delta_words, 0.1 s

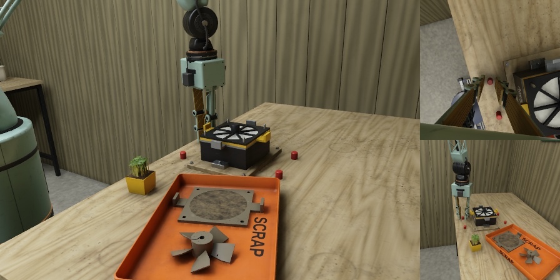R -31 382 1052, 0 100 0, 56 0 -83, 33. Base. Camera 408, -2 35 94, 100 5 0

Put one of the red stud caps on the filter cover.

R right 0 close 33 B500500500
